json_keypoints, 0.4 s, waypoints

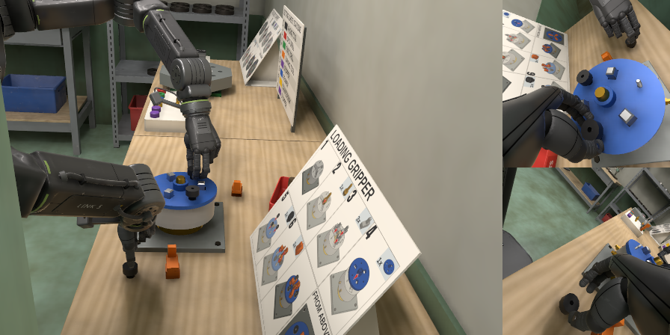R 413 -166 911, 0 1 -100, -17 99 1, 34, tips 13 16 104, 20 63 105, 5 63 105, -9 34 56, -18 33 50. L 521 51 978, -7 18 -98, -38 91 19, 27, tips 15 -20 105, 20 -60 105, 5 -59 105, -8 -33 50, -18 -33 45. Base. Camera 538 -916 1447, 10 90 -43, 99 -7 7
{"right": {"points": [412.6, -166.4, 1031.0, 417.5, -192.4, 910.9, 408.3, -139.1, 911.1], "thumb": [12.6, 16.0, 104.4], "index": [20.0, 62.6, 105.3], "middle": [5.0, 62.7, 105.0], "ring": [-8.5, 33.5, 55.7], "little": [-17.7, 33.2, 49.6]}, "left": {"points": [528.5, 28.8, 1096.2, 511.7, 71.8, 983.0, 529.5, 29.2, 973.9], "thumb": [14.6, -19.9, 104.6], "index": [20.0, -59.9, 105.0], "middle": [5.1, -59.4, 104.5], "ring": [-7.9, -33.4, 50.2], "little": [-17.7, -32.9, 45.2]}, "base": [0.0, 0.0, 0.000]}

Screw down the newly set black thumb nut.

{"right": {"points": [412.4, -167.4, 1031.6, 417.4, -193.7, 911.5, 408.0, -139.5, 911.8], "thumb": [13.1, 15.6, 104.3], "index": [19.9, 62.4, 105.2], "middle": [5.0, 62.6, 105.3], "ring": [-8.6, 34.1, 55.1], "little": [-17.9, 33.2, 49.4]}, "left": {"points": [541.7, 45.4, 1097.7, 496.9, 51.8, 984.1, 542.8, 45.7, 975.5], "thumb": [13.6, -18.8, 104.6], "index": [19.9, -59.5, 104.9], "middle": [5.1, -59.4, 104.7], "ring": [-7.9, -33.4, 52.2], "little": [-17.8, -32.9, 46.2]}, "base": [-0.1, 0.1, 0.001]}
